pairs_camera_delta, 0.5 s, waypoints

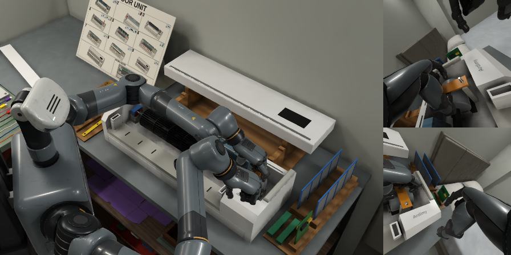R 150 197 1173, 0 69 72, 99 12 -12, 38, tips 16 9 123, 27 83 125, 6 44 74, -13 40 66. L 201 160 1333, 15 80 58, -86 -19 48, 25, tips 17 -17 108, 26 -73 109, 6 -44 75, -13 -40 67. Base. Camera 1165, 0 -72 -69

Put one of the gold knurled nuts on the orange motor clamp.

R: position x=+0 y=+0 z=+0 grip=+1 thumb thumb_x=+0 thumb_y=-1 thumb_z=+0 index index_x=+0 index_y=+1 index_z=+0 middle middle_x=+0 middle_y=+0 middle_z=-1 ring ring_x=+0 ring_y=+0 ring_z=+0 | L: position x=+0 y=-29 z=-28 rotation rx=-0.2 ry=+0.1 rz=-0.1 grip=-2 thumb thumb_x=+0 thumb_y=-2 thumb_z=+0 index index_x=+0 index_y=+0 index_z=+0 middle middle_x=+0 middle_y=+0 middle_z=+0 ring ring_x=+0 ring_y=+0 ring_z=+0 | base forward=+0 left=+0 turn_left=+0.0
